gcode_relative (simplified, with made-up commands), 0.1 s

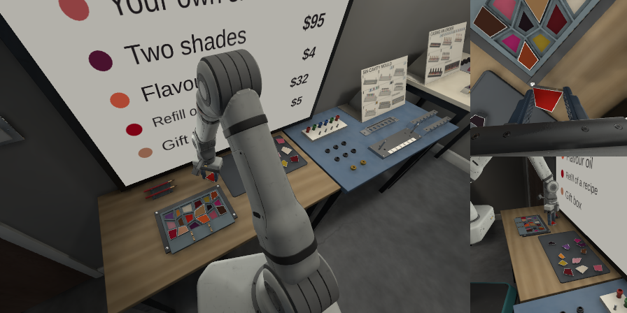R 530 155 62, 0 -1 -100, 42 91 -1, 45. Base. Camera 2 136 774, 66 -11 -74, -17 -99 0

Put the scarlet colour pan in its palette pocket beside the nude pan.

G91 G1 X-19.8 Y16.2 Z-0.3 A-0.1 B-0.3 C-4.0 S35.0
